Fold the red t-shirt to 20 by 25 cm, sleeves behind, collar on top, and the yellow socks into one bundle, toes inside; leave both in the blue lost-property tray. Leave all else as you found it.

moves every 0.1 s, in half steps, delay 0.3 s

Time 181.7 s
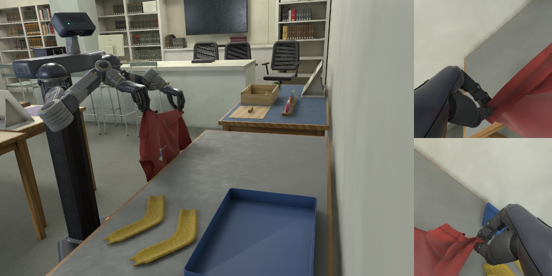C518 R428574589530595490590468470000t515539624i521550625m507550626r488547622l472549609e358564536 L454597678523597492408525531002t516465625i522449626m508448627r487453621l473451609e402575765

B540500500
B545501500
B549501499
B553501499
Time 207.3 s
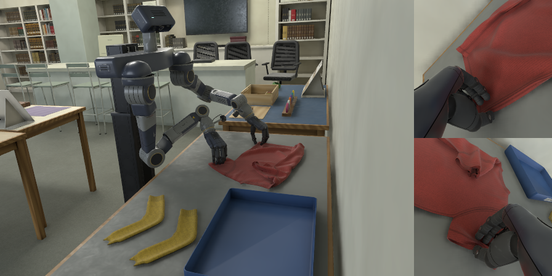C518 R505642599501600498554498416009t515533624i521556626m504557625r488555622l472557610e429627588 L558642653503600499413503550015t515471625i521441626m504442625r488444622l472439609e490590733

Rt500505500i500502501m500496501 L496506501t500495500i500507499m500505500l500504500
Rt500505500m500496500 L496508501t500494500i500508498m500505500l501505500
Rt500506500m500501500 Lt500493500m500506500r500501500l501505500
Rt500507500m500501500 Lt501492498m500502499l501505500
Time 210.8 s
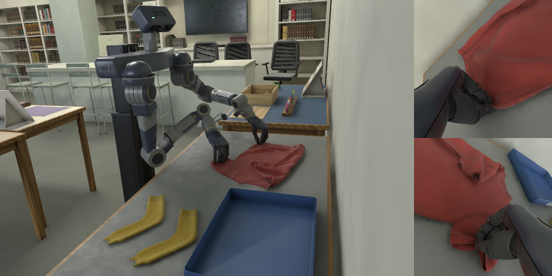C518 R508639598500600499558499418000t515544624i521556625m504552625r488549622l473551610e430627589 L559641653502600499413502549000t514461625i522449626m502450625r488453621l472451609e491590732

R532466479500480500500 L512484489
R534468479500480500500 L512484491
R536468478500480498500 L512486491500500502500
R536470476500478498500 L514486491
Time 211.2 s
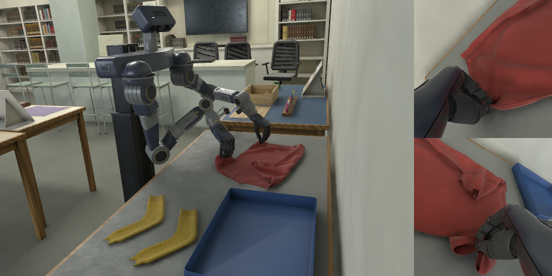C518 R514632594499600500566501425000t515544624i521556625m504552625r488549622l473551610e435626594 L561637651501600500413501549000t514461625i522449626m502450626r488453621l472451609e495588731

R536472474500478500500 L514488489
R537476474500480498500 L514490489
R540482475500480498500 L514492489
R539490473500478500500 L514494489500500502500
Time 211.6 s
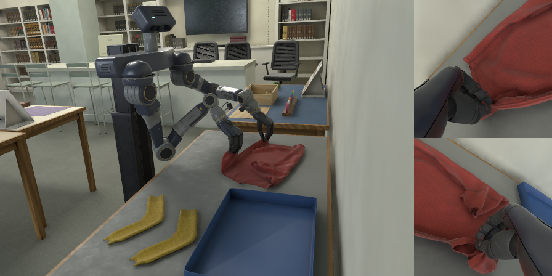C518 R522625589499600500578501437000t515544624i521556625m504552625r488549622l473551610e441623598 L565634650500600500413500549000t514461625i522449626m502450626r488453621l472451609e500586730

R539496473502476500500 L514498489502500502500
R539504473502476502500e531486504 L514500489502500502500
R539508473502476502500e533486503 L514502489502500502500
R539510473500474502500 L514504489502500502500
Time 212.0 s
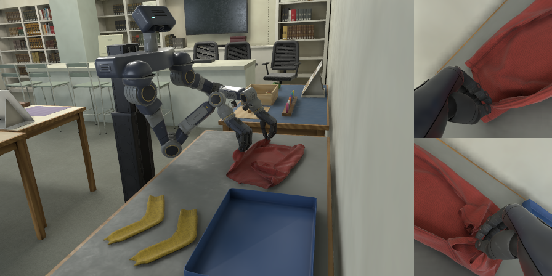C518 R531622583499600500587501450000t515544624i521556625m504552625r488549622l473551610e449621600 L568633647499600500413499549000t514461625i522449626m502450626r488453621l472451609e504585727

R539512473500474502500 L514506491501500504500
R539514473502474502500 L514508489501500504500e521490485
R540516475503476504500 L514508489502500502500e521490483
R538518476501478504500 L514510489502500502500
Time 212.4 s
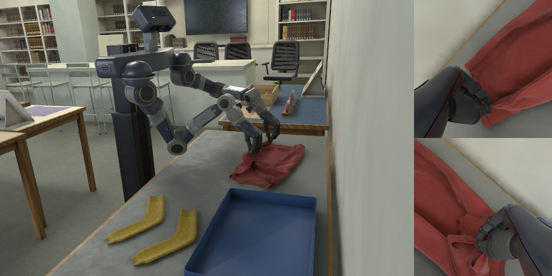C518 R539623579497600500594503466000t515544624i521556625m504552625r488549622l473551610e456618600 L571634645497600502413497549000t514461625i522449626m502450626r488453621l472451609e508584724

R534520477500480502500 L514510489503500504500
R530524479500482502500 L512512491
R525522483500484502500 L509510492500500502500
R518518488500488502500 L505508495500500502500
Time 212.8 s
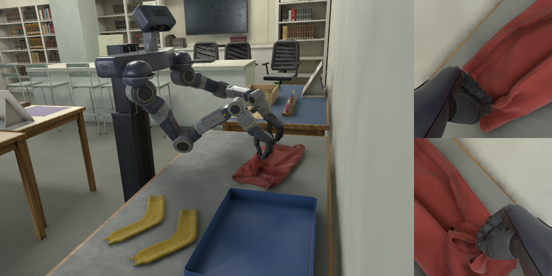C518 R550628573493600501599507486000t515544624i521556625m504552625r488549622l473551610e465614598 L575637643494600503413493549000t514461625i522449626m502450626r488453621l472451609e512582721

R511512492500494500500 L503506495
R505506495 L502502498
R500502498
hold
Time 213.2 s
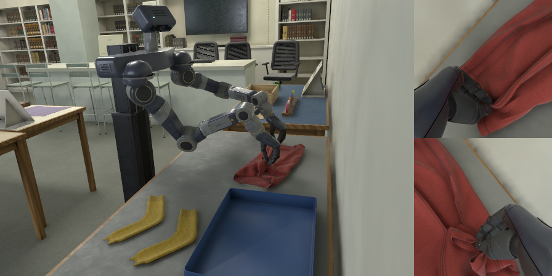C518 R555632570491600500599509496000t515544624i521556625m504552625r488549622l473551610e470612595 L578639642492600504413491549000t514461625i522449626m502450626r488453621l472451609e514583718

R496500499500498500500
hold
hold
hold
hold
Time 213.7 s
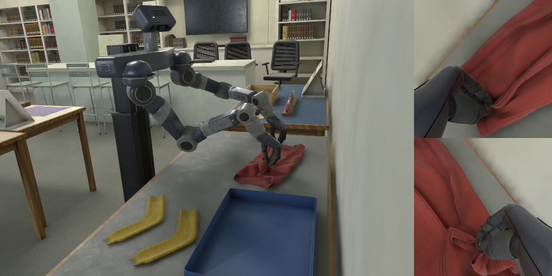C518 R556633569491600500600509497000t515544624i521556625m504552625r488549622l473551610e470612594 L578639642492600504413491549000t514461625i522449626m502450626r488453621l472451609e515583718

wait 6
R502498500 L501498496502500502500t506465482
R506498499500500502500t503522488i499489495m500496497r500504500l499504500 L505498495503500504500t504474488i498515494m503504497r499495501l499496501
R507500496501500504500t501500497i500502499m500507500r499514501l498513501 L507496492t502495496i499497499m502492500r498483503l498489501
R507500496501500504500t500483500i500512500m500511499r500517500l499518500 L505496493502500502500t501512499i499489499m501486500r500477502l499478501
R508498498t500479501i500513501m500513501l500513500 L505496495503500504500t501517500i499483500m501482500r500485499l501482500
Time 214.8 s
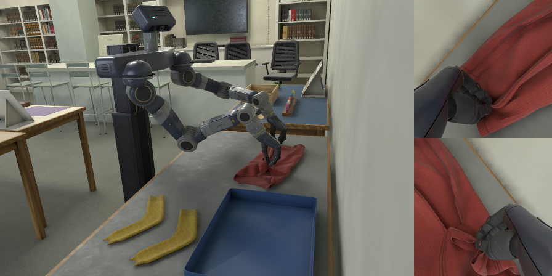C518 R556633569491600500600509497000t515544624i521556625m504552625r488549622l473551610e470612594 L578639642491599505413490549000t514461625i522449626m502450626r488453621l472451609e515583717

R508498498500500502500t499479502i500512501m500513501r501508499l501506499 L505496495t501519501i499482499m501486499r501492498l502489499
R506500499501500504500t500491501i500504501m500508501r500505500l501505499 L505496495500500502500t500509501i499490500m501493500l501496499
R506498499t500498500m500504500r500503500 L505496495502500502500t500502501i499497500
Ri500499500 L503498495502500502500t500499500i500501500l500499500
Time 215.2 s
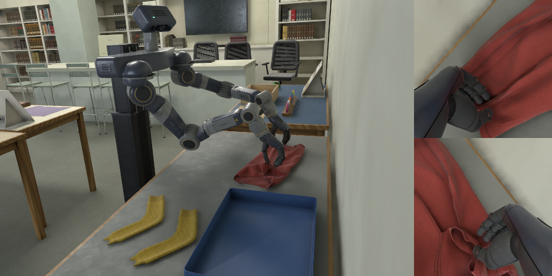C518 R558633569488599500599512497022t515529624i521567625m504564625r487566622l472568610e473610594 L580639640489599506414487549021t515472624i521436626m504434626r487432623l472431610e518582715

Lm500501500
Lt500499500
hold
R500498500t500497500i500503500m500503500r500503500l500503500 L498496498t500503500i500497500m500497500r500497500l500497500
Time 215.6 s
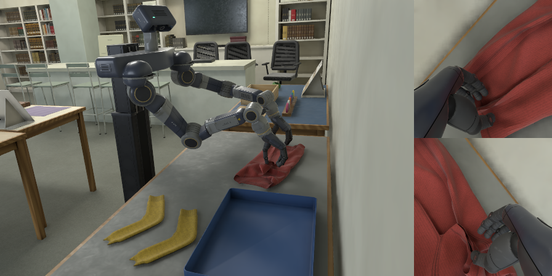C518 R559633569486599501599514497031t515524624i521570626m504570625r488569622l472571609e475608593 L581639640488599507414485549032t515477625i521430625m504430626r487431622l472428609e520581713

R512494498 L507494492500502500500
R524488497500498500500t500498500m500502500 L518488486500504500500
R522478497500492498500 L519478484500508498500t500501500
R511470496499486496500 L515466483499514496500
R501458496501480496500 L508454480497520495500e513480493
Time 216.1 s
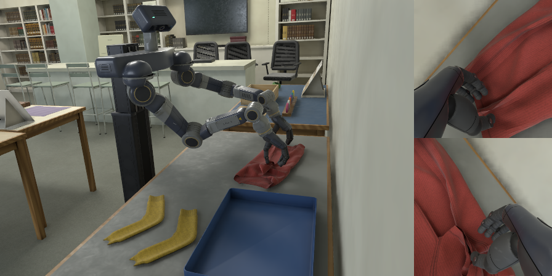C518 R561632569486599500599514498036t515522624i521572625m504572625r487572622l472574609e476608593 L583638639487599507414485549035t515478624i521428625m504428626r487428622l472426609e520580712

R494446493503474493500 L502446479495526495500e512476498
R491444488501474494500 L500444482495526495500e510478498
R490448484501478494500 L499446484497522496500e507482496
R490460484501484496500 L495458487497516496500e505488497
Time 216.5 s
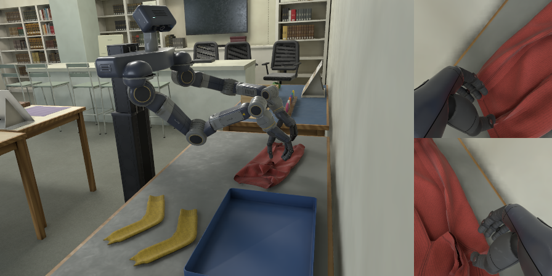C518 R564625568489599499599511510036t515521624i521572625m504572625r487572622l472574609e480604592 L586630635491599507421488560036t515479624i521428625m504428626r487428622l472426609e523577710

R491470486502488498500 L494468491498512498500e504490499
R492484491 L495482495
hold
hold
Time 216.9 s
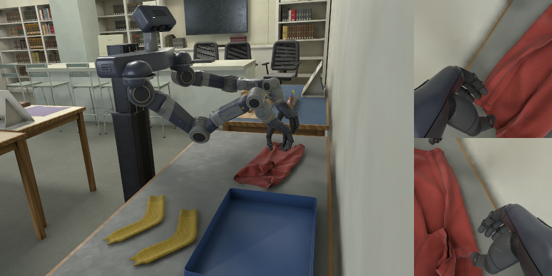C518 R563615565493600498597507525036t515521624i521572625m504572625r487572622l472574609e484601589 L586620632495600506430492571036t515479624i521428625m504428626r487428622l472426609e524573710

hold
R489502496500498498500t500498500i500502500m500502500r500502500l500502500 L494500493500504498500t500502500i500498500m500498500r500497500l500498500
R476506491500494498500 L490500484500508498500
R460510486502490498500l500502500e488514500 L486498474498514498500
R449512480502486498500 L483498467498518498500
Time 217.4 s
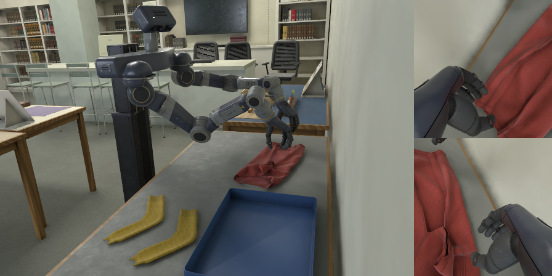C518 R562614564493600498596507526036t515521624i521572625m504572625r487572622l472574609e485600589 L586619631495600506431492572036t515479624i521428625m504428626r487428622l472426609e525572710

R438516478502484498500 L479500459498522498500
R431518473502482498500 L477502456498526498500
R429520474502480498500 L476500454498526498500
R429518474502480498500 L478500453496526499500e511502475
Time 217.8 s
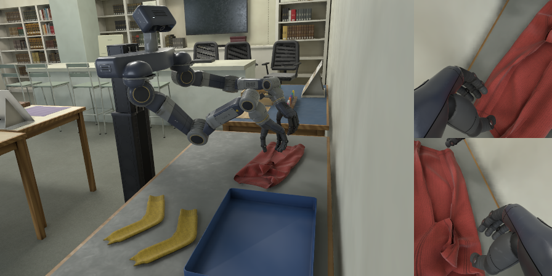C518 R555616562495600498594505533040t515520624i521574626m504574625r487574622l472577609e482604589 L584619627496600505439494579040t515481624i521426625m504426626r487425622l472424609e526573708

R427518472504480497500 L476502454496526499500
R429518474504482499500 L476500454497526496500
R436518477502484500500 L479500457498524498500
R447516480502484498500 L482500465498520498500
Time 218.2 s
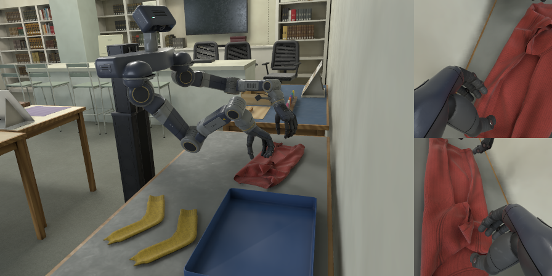C518 R540620556498600498589503546040t515520624i521574626m504574625r487574622l472577609e475611586 L580620617498600503455496589040t515481624i521426625m504426626r487425622l472424609e528575703

R460510484502488498500 L485500475498514498500
R469506490500492500500e481514477 L490500484498510498500
R483504495e483510479 L494500491
hold
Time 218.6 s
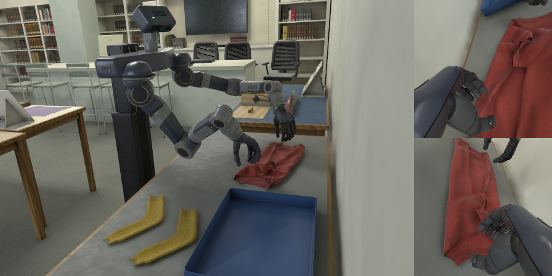C518 R527624551500600500582500558040t515520624i521574626m504574625r487574622l472577609e470616582 L575620607500600502472498596040t515481624i521426625m504426626r487425622l472424609e530576698

hold
L498498500
hold
hold
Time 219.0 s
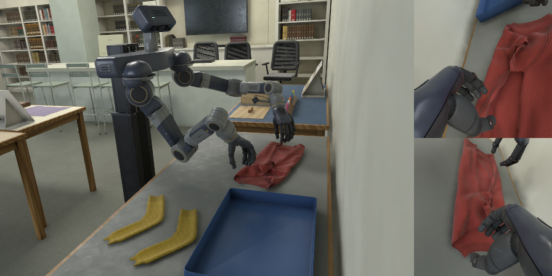C518 R523625550500600500580500561040t515520624i521574626m504574625r487574622l472577609e466618579 L574620605500600501476499597040t515481624i521426625m504426626r487425622l472424609e530576696

R498498502
R499498506 B500499499
R502498510 B500497498
R504500511500498500500 B500495497
R505500515 B500493496
R508500521502498500500 B500492495
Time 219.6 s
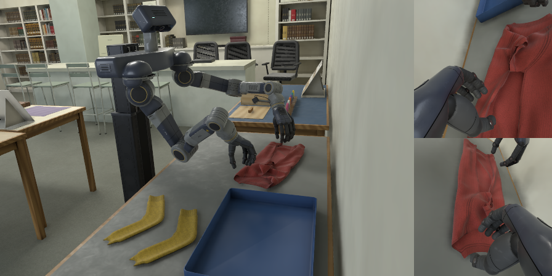C518 R523625550500600500580500560040t515520624i521574626m504574625r487574622l472577609e466618579 L574620605500600501476499597040t515481624i521426625m504426626r487425622l472424609e530576696

R509500525 B500491494
R512498528500496500500 B501490493
R513498532 B501489493
R516500536500496500500 B500488492
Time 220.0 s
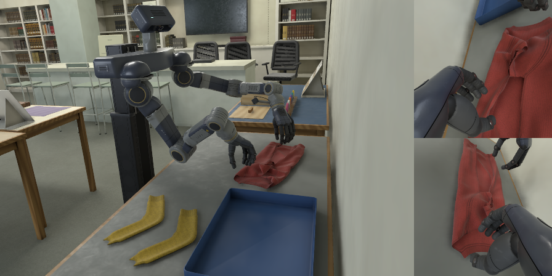C518 R523625550500600500580500560040t515520624i521574626m504574625r487574622l472577609e464618577 L573620600500600501478499597040t515481624i521426625m504426626r487425622l472424609e530576692

R516500538 B500486491
R515498542500496498500 B500485490
R517498541 B500485490
R519500543500496500500 B500485490
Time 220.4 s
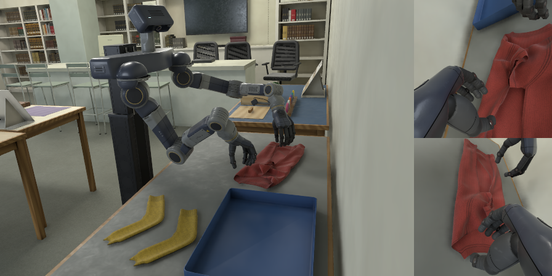C518 R524625550499600500579501561040t515520624i521574626m504574625r487574622l472577609e461618574 L571620593500600501480499598040t515481624i521426625m504426626r487425622l472424609e530576685

R520498547500496500500e504496520 B501484490
R520498547502496500500e504496520 B501483489
R520500545502496500500e501496516 B500483489
R517500543500496498500e501496514 B500484489
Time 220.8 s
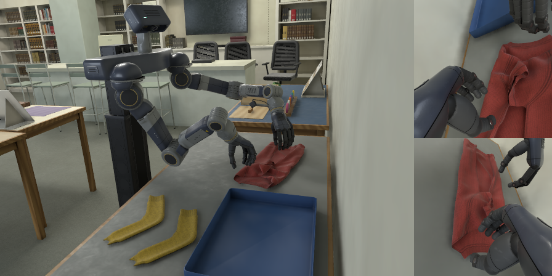C518 R523625550500600500580501561040t515520624i521574626m504574625r487574622l472577609e457618570 L568620582500600501483499598040t515481624i521426625m504426626r487425622l472424609e529576676

R518498545500496498500 B500484489
R518498547500494500500 B500484490
R519498543 B501485490
R517498541500496500500 B501485490
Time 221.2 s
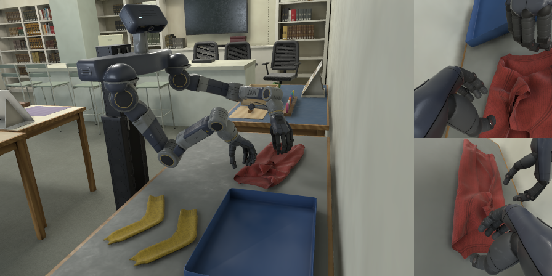C518 R524625550499600500580500560040t515520624i521574626m504574625r487574622l472577609e453617566 L564620572500600501486499599040t515481624i521426625m504426626r487425622l472424609e528576665

R516500538500496498500 B500486491
R514500536 B500487492
R511498534500498500500 B500488492
R513498532500496500500 B500489493
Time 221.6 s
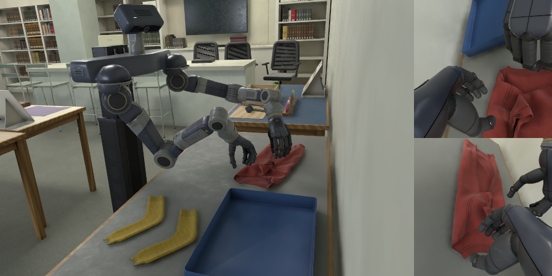C518 R524625550499600500580501561040t515520624i521574626m504574625r487574622l472577609e450616561 L560620560500600501489499599040t515481624i521426625m504426626r487425622l472424609e528576656

R512498526 B500490494
R509498523 B501492494
R506498519502498500500 B501493495
R505500515 B500495497
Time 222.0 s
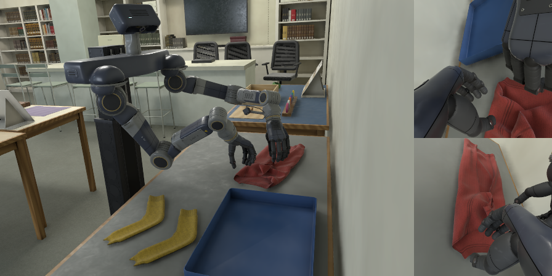C518 R523625551500600500579501561040t515520624i521574626m504574625r487574622l472577609e447616558 L556620552501600501491499600040t515481624i521426625m504426626r487425622l472424609e526576648

R502500510 B500496498
R499498506
hold
hold
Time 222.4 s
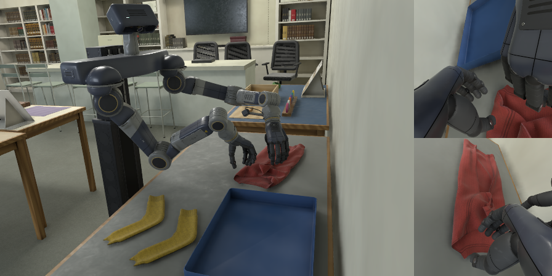C518 R524625550499600500580500561040t515520624i521574626m504574625r487574622l472577609e445615555 L554620546500600501493499600040t515481624i521426625m504426626r487425622l472424609e526576644

R496502501t500502500i500498500m500499500r500498500l500498500 L497504495500502500500t500498500i500501500m500502500r501503500l500501500
R495506503t500504500r500496500l500496500 L495510485502506500500t501496500m500501500r501504500l500503500
R493510504t501512498i500494499m500497499 L493518475502510500500t501489498i500505499m500503499
R491516504502500498500t500502500i500498500m500499500 L492524469502512500500t500498500i500501500m500501500
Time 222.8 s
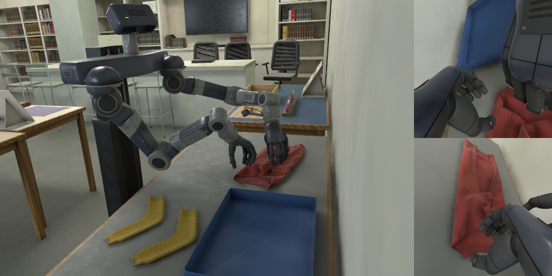C518 R523625550500600500580500561040t515520624i521574626m504574625r487574622l472577609e445615555 L554620546500600501493499600040t515481624i521426625m504426626r487425622l472424609e526576643

R489524504t501509498i500494499m500497500 L492532469502514500500t500492498i500504499m500504499
R491528504t499496501i500501500 L492540471504516499500t500504501i500500501m500501500
R493532506500500498500 L491544477504516499500t500497500i500501500m500501500
R493534506 L492542483502512500500t500505501i500499501
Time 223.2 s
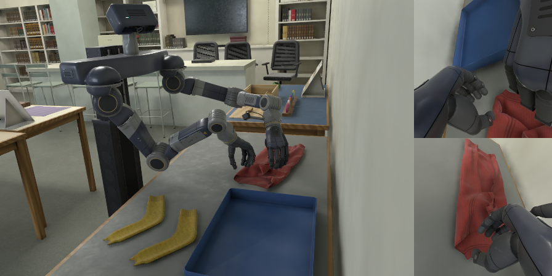C518 R523628551500600501580499560029t516528623i521570625m504572625r487571622l472573609e443616555 L553624541500600502500498600030t515474623i521429625m504428625r488429622l472426609e526578638

R495532503 L494540489500506500500
R496530503t500499500 L494536493e495510487
R496524503 L495530495
R496518501 L496520499
